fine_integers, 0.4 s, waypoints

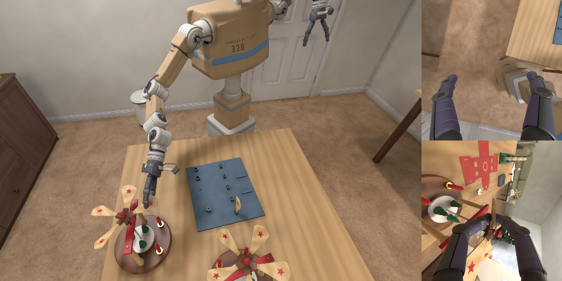R 454 -778 256, 62 -64 -45, 39 -25 89, 0, tips 0 -6 145, 0 8 146. L 290 300 459, 33 -11 -94, -23 -97 3, 126, tips 0 75 146, 0 -74 147. Base. Camera 882 -809 920, -57 40 -71, 61 80 -3
45389,-77777,25647,18671,8812,4136,0,0,-608,14543,0,750,14615,29021,30033,45921,30045,-3443,5319,12610,0,7457,14601,0,-7409,14653,0,0,0

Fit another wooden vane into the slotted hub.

41411,-77942,25670,16425,11145,4160,0,0,856,13746,0,-1636,13318,29004,30008,45933,30039,-3440,5316,12610,0,7458,14600,0,-7410,14652,6,8,-2
